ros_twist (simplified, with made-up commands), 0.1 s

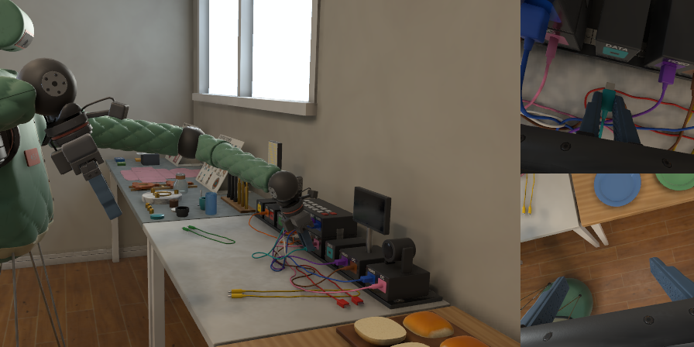R 395 -525 351, 41 8 -91, 20 -98 0, 110. L 901 46 76, 41 9 -91, 20 -98 0, 16. Base. Camera 498 -1392 549, 17 97 -17, 99 -17 2

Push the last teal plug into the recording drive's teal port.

right_twist: {linear: {x: 0.000, y: 0.000, z: 0.000}, angular: {x: 0.00, y: 0.00, z: 0.00}}
right_gripper: {position: 0.110}
left_twist: {linear: {x: 0.048, y: 0.013, z: -0.054}, angular: {x: 0.00, y: 0.00, z: 0.00}}
left_gripper: {position: 0.000}
cmd_vel: {linear: {x: 0.000, y: 0.000}, angular: {z: 0.00}}
